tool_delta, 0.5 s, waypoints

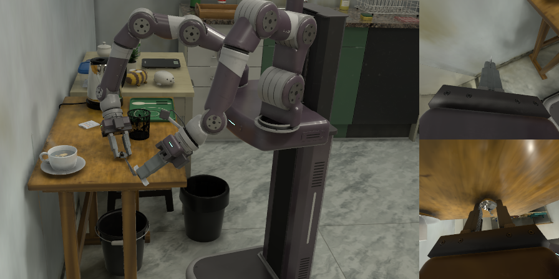R -263 742 1494, 30 77 -57, 88 0 48, 33. L -142 599 1102, -77 61 -15, 27 54 80, 0. Base. Camera 1512, 2 41 91, 100 -4 0

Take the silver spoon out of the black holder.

R500500500500500500512 L501500500500500500500 B500500500
